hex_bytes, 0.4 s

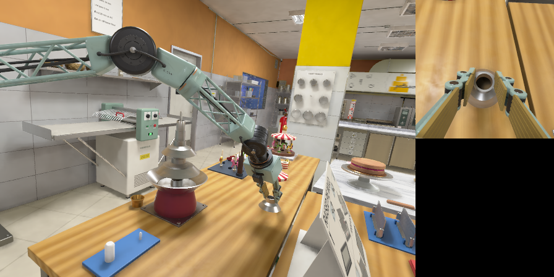R 319 416 922, 41 79 46, 75 0 -66, 40. Camera 1344, 2 20 98, 100 -9 0

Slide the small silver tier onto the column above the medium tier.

9077AE60D800800800D50
